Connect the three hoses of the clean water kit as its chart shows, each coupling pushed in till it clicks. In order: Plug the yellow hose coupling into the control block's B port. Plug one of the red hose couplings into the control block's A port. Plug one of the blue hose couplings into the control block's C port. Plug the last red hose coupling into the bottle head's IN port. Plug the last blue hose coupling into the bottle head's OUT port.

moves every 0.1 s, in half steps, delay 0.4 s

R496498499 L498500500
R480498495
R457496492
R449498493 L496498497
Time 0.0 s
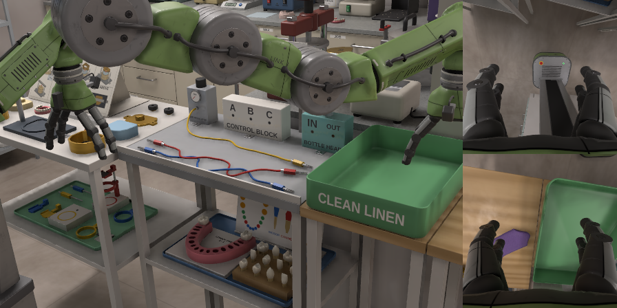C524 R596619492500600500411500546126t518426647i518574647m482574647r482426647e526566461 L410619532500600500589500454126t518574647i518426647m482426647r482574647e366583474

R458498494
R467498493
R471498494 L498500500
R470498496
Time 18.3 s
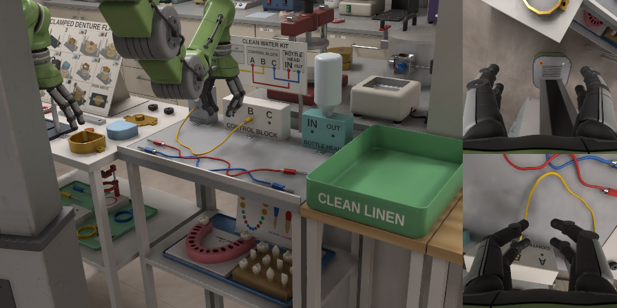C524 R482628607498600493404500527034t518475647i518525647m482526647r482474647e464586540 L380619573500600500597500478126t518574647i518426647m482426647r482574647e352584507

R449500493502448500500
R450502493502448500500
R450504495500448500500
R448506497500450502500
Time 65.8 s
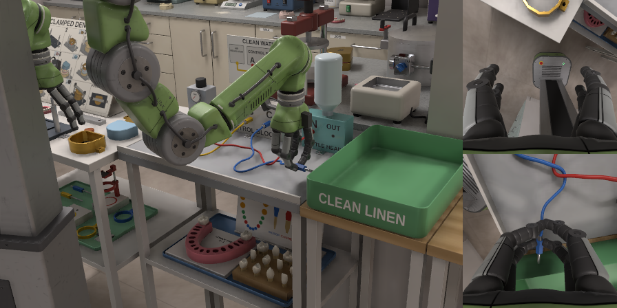C524 R527639544501600508564493577000t518504643i518511647m482510645r482489645e466601498 L380619573500600500597500478126t518574647i518426647m482426647r482574647e352584507

R514494514508444499500
R514494514508446499500
R514496514508446501500
R516496514508444501500
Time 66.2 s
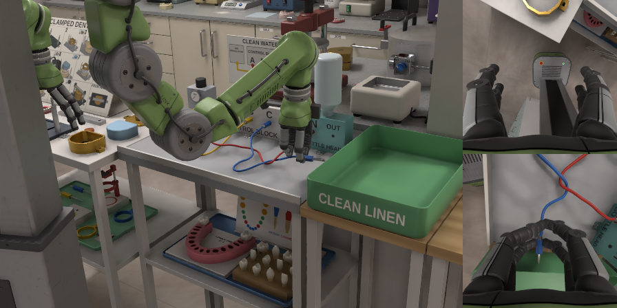C524 R530637548498599513527488595000t518504643i518511647m482510645r482489645e471599500 L381619573500600500597500478126t518574647i518426647m482426647r482574647e352584507

R516496514508444503500
R516498516508444503500
R518500517508446503500
R520500517507446505500
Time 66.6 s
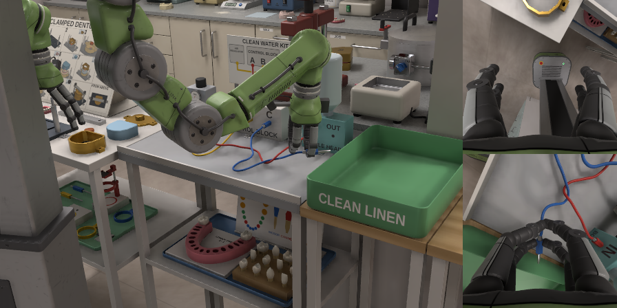C524 R533636552491598517486482597000t518504643i518511647m482510645r482489645e477596503 L381619573500600500597500478126t518574647i518426647m482426647r482574647e352584507

R520500519507444505500
R521504521505444505500
R523506523505448505500
R523508525504464503500
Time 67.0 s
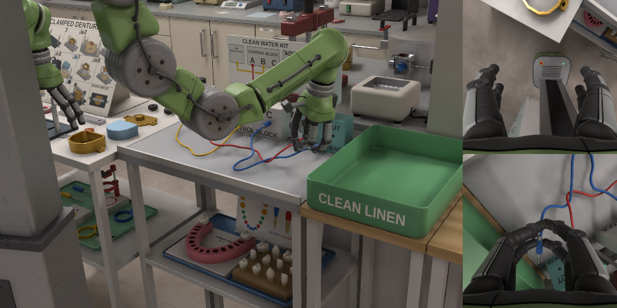C524 R537636556481597517448476582000t518504643i518511647m482510645r482489645e486591508 L381619573500600500597500478126t518574647i518426647m482426647r482574647e352584507

R519508523502480500500
R510504514
hold
R496496497500500500500
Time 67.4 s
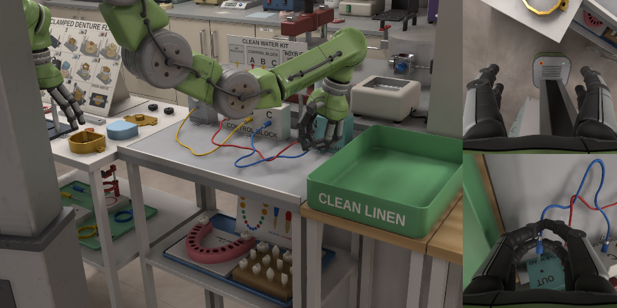C524 R542638561470595511422469554000t518504643i518511647m482510645r482489645e496583515 L381619573500600500597500478126t518574647i518426647m482426647r482574647e352584507

hold
hold
hold
R503500507500502500500
